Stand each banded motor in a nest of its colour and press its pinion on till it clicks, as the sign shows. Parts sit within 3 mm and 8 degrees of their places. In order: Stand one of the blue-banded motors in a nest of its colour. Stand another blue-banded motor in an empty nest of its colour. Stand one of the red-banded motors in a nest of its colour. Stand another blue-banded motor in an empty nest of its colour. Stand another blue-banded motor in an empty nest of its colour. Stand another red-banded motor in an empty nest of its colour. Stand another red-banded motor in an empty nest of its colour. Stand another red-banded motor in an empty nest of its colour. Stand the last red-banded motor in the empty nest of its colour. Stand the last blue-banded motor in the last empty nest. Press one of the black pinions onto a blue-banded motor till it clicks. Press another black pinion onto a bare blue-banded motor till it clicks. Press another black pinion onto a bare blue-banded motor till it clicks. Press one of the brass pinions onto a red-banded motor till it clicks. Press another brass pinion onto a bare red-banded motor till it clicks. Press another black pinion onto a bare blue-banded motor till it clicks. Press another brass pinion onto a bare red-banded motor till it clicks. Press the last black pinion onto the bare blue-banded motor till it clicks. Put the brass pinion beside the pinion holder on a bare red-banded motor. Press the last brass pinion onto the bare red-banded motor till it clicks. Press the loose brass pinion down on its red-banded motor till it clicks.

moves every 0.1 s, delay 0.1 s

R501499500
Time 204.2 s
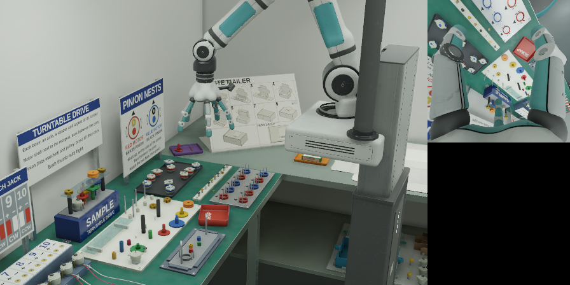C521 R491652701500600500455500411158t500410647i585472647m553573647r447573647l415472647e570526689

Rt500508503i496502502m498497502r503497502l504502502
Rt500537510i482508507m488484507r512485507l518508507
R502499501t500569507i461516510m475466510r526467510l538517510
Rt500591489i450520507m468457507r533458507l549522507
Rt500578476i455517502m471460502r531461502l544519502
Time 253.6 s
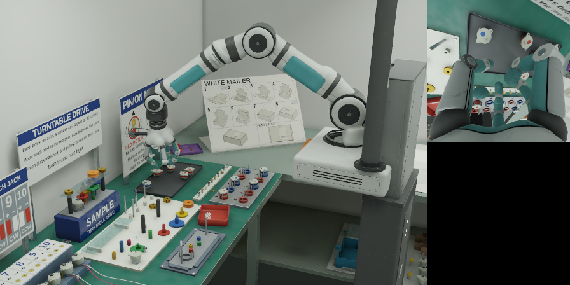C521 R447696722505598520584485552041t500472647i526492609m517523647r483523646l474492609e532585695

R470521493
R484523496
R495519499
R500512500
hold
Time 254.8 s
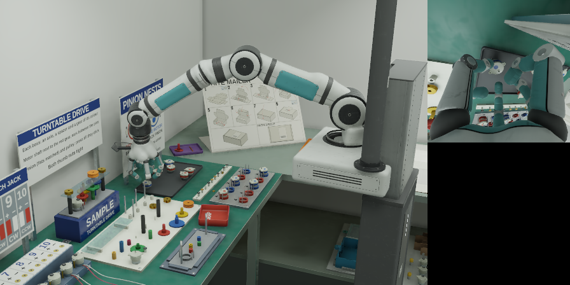C521 R438707720504598520584485552041t500472647i526492609m517523647r483523646l474492609e525599694

R501517501
R501513500
R501506500
hold
hold
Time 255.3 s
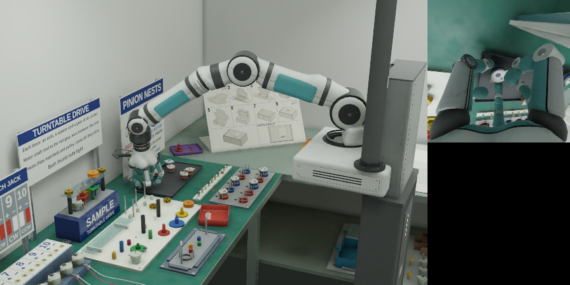C521 R438714720505598520585485551041t500472647i526492609m517523647r483523646l474492609e523603694

hold
Rt500508500m496495500r504495500
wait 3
Rt500503499m498497499r502498500
Rt500505498m497496498r502497500
Rt500506498m496496497r503496500
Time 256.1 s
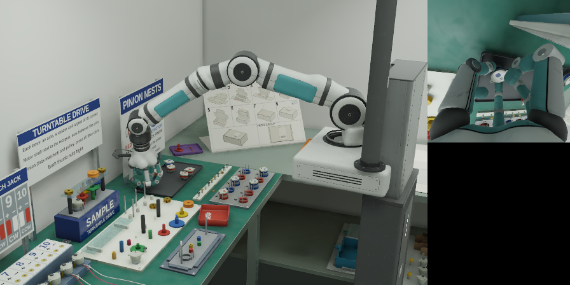C521 R438714720505598520585485551030t500479647i526492609m514519647r486519647l474492609e523603694

Rt500507497m495495496r504495499
Rt500507497m495494496r504495498
Rt500507496r504494496
hold
hold
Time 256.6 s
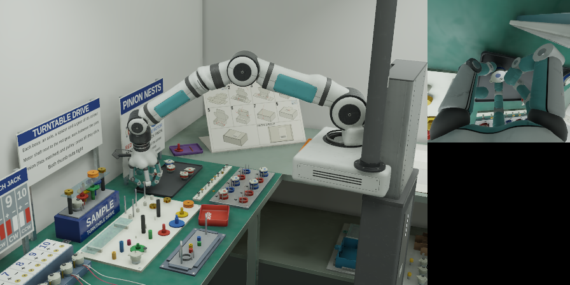C521 R438714720505598520585485551028t500479647i526492609m513519646r486518647l474492609e523603694

R502493500
R502484500
R504473501500498500500
R509467503500493500500
R524472509500484500500
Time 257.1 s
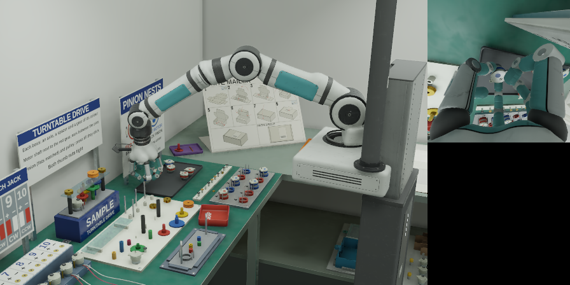C521 R439705720504598521582485555028t500479647i526492609m513519646r486518647l474492609e526595694

R539482514500474500500
R549491518500468500500
R552496519500466500500
R553499519500465500500
R553500519500465499500
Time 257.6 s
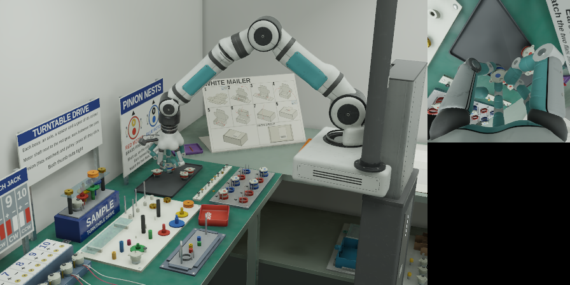C521 R463700729492598520540485590028t500479647i526492609m513518646r486518647l474492609e543572698

R551499519500466499500
R548499518500468499500
R544499516500471500500
R540500515500473500500
R538499515500474499500
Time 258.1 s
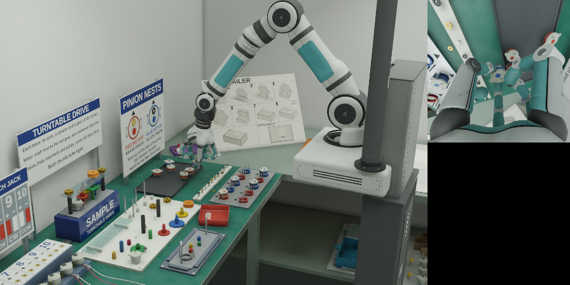C521 R487700738482598512485485598028t500479647i526492609m513518646r486518647l474492609e558561704

R536499514500475499500
R536499513500475499500
R536499513500476500500
R536499514500476500500
R536499514500475500500
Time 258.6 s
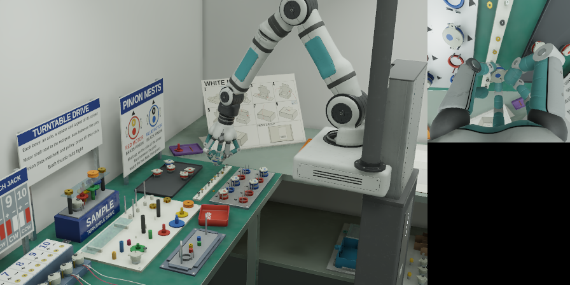C521 R505700746479598503444485582028t500479647i526492609m513518646r486518647l474492609e568557709

R536500514500474499500
R538500514500472499500
R540500515500471500500
R537502513500472500500
R529505511501476500500
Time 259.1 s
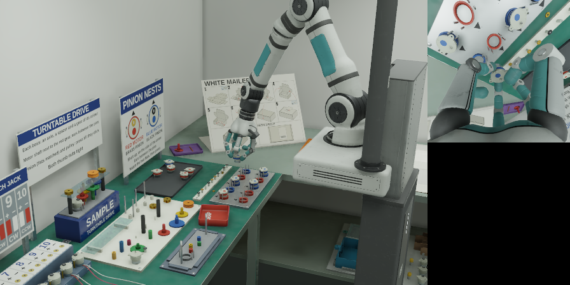C521 R525701753480598493412485545028t500479647i526492609m513518646r486518647l474492609e576555715

R518508507501484499500
R508509502500493499500
R502507500
hold
hold
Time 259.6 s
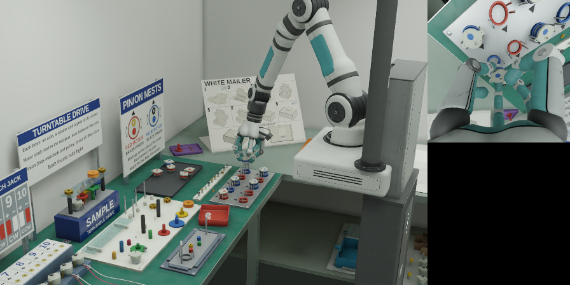C521 R529704755482598490406486532028t500479647i526492609m513518646r486518647l474492609e576557719

hold
hold
R501505500500498500500
R502511500
R502516500500498501500
R502516500
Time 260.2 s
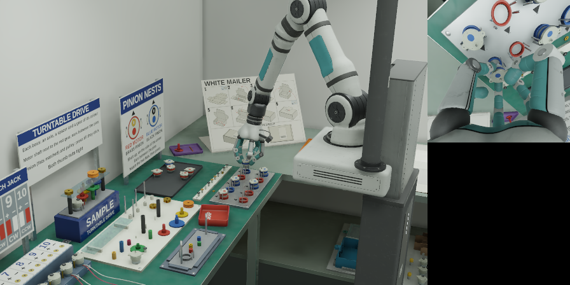C521 R530709755482598490406485530028t500479647i526492609m513518646r486518647l474492609e574560722

R501513500
R501508500
R501503500
hold
hold
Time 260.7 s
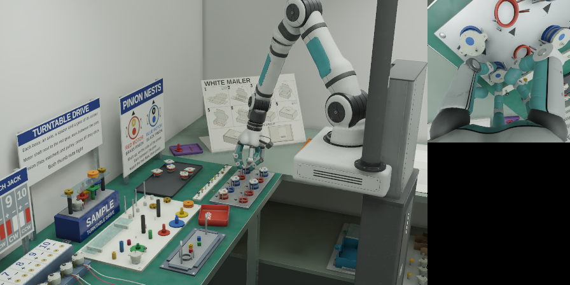C521 R530713755481598490406485529028t500479646i526492609m513519646r486518647l474492609e572562724

Rt500492500m505506500r497504500
Rt500487500m504506499r495507500
Rt500488498m504506499r495506499
Rt500494500m503504500r497504500
Rt500502501m501501501r500501500
Rt500504501m500499501r501499500
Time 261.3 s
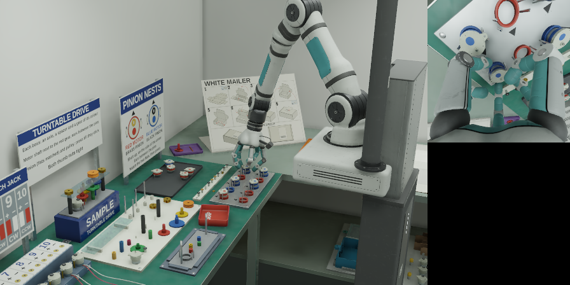C521 R530713755481598490406485529047t500467646i526492609m518525645r482524646l474492609e572562724

Rm499498501
Rt500502500r501499500
hold
hold
R501493499
R499486499500501500500
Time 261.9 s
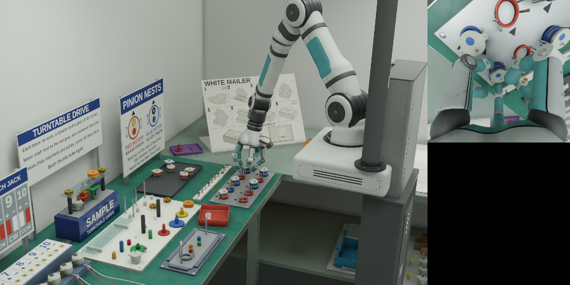C521 R530713755481598490406485529041t500471647i526492609m517523647r483523646l474492609e572561724

R493477499501506499500
R485474499501511497500
R469480497501516496500
R456490497501520496500
R448497496501522496500
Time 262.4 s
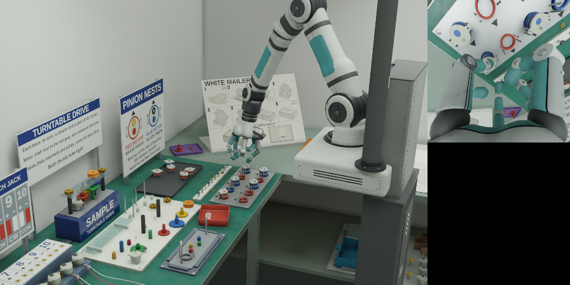C521 R520703754484599495412488546041t500471647i526492609m517523647r483523646l474492609e570558716

R445498496501523495500
R444499496500524495500
R445499496500524496500
R448499497500524496500
R452500497499524496500
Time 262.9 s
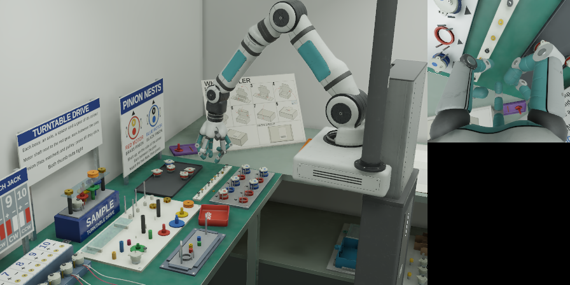C521 R491702752493600501438495578041t500471647i526492609m517523647r483523646l474492609e554568714

R462505498499522496500
R473510499499519496500
R486511499499513498500
R496510500499506500500
R501505500
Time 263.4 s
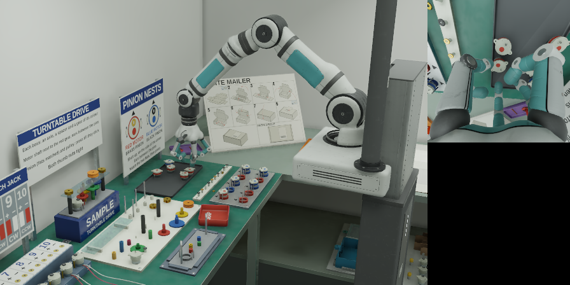C521 R475707751500600500466500594041t500471647i526492609m517523647r483523646l474492609e544578715

hold
hold
hold
hold
R501507500
R502515501
